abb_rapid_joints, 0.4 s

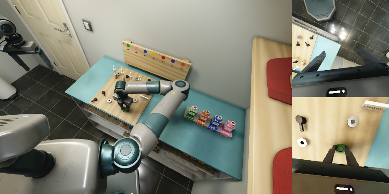R joints 85 48 -97 129 -100 84 115, 465 -208 24, 0 0 -100, -54 -84 0, 41. L joints 118 42 -102 87 -70 97 -136, 640 290 307, 0 0 -100, 0 100 0, 128. Torso joints 705. Base. Camera -26 -279 894, 56 -9 -82, -11 -99 4
T_ROB_R: MoveAbsJ [84.6,47.6,-97.1,128.8,-100.1,83.7,114.8], vmax, fine, tool0;
T_ROB_R: g_MoveTo 40.6;
T_ROB_L: MoveAbsJ [117.6,41.6,-102.3,86.8,-70.0,97.5,-135.6], vmax, fine, tool0;
T_ROB_L: g_MoveTo 128.0;
Set_torso [705.3];
Set_base [0.0,0.0,0.0];

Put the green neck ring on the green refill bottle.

T_ROB_R: MoveAbsJ [88.2,53.9,-95.1,131.6,-96.1,85.9,110.9], vmax, fine, tool0;
T_ROB_R: g_MoveTo 30.8;
T_ROB_L: MoveAbsJ [117.7,41.6,-102.2,86.9,-70.0,97.5,-135.5], vmax, fine, tool0;
Set_base [0.0,-0.1,0.0];
